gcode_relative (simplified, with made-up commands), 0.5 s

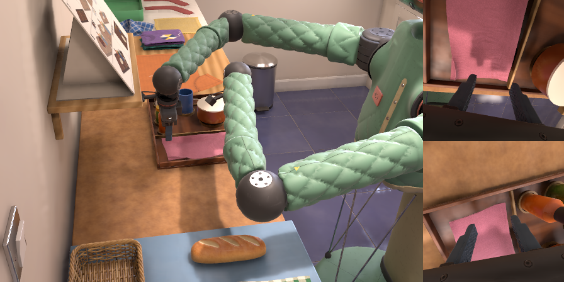R 792 -184 75, 1 -21 -98, 5 -98 21, 56. L 579 -194 76, 2 -22 -98, 5 -97 22, 55. Base. Camera 850 1158 915, -13 -83 -55, -99 14 2

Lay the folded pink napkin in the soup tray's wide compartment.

T1 G91 G1 X-53.8 Y52.4 Z84.6 A11.3 B0.7 C0.2 S88.7
T2 G91 G1 X-53.4 Y52.3 Z84.4 A11.1 B0.6 C0.1 S88.2
